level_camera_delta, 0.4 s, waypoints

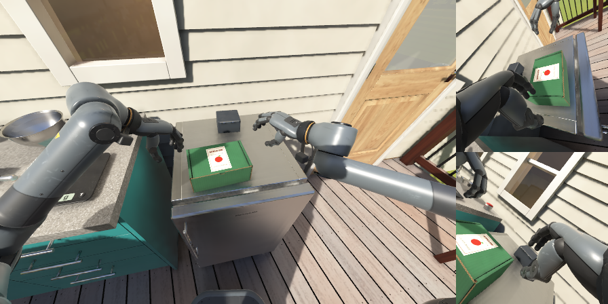R 122 351 440, -37 82 43, -52 -57 63, 49, tips 17 14 123, 27 80 124, 6 80 125, -16 80 121. L -184 353 355, 0 100 -1, -66 -1 -75, 50, tips 17 -13 124, 27 -80 125, 6 -80 125, -16 -80 121. Base. Head -1 45. Camera 541, 0 70 71, 100 0 0

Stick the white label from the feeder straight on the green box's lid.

done
